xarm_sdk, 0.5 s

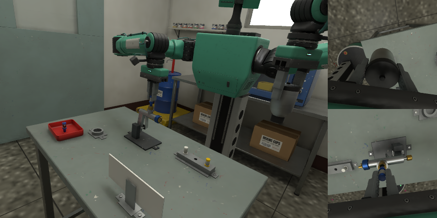R 543 -61 216, 0 -1 -100, 0 -100 1, 14. L 486 378 334, -1 0 -100, 91 -41 0, 58. Base. Camera 1076 467 436, -72 -61 -34, -67 73 10
right.set_servo_cartesian([543.0, -60.9, 216.0, 179.6, -0.2, 0.0])
right.set_gripper_position(110)
left.set_servo_cartesian([485.8, 378.2, 334.3, -179.8, 0.3, 66.0])
left.set_gripper_position(446)
base.move(0.0, 0.0, 0.0)

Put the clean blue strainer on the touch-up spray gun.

right.set_servo_cartesian([543.5, -60.6, 203.5, 179.7, -0.3, 0.0])
right.set_gripper_position(73)
left.set_servo_cartesian([485.9, 378.4, 334.4, -179.8, 0.4, 66.0])
left.set_gripper_position(375)
base.move(0.0, 0.1, 0.0)
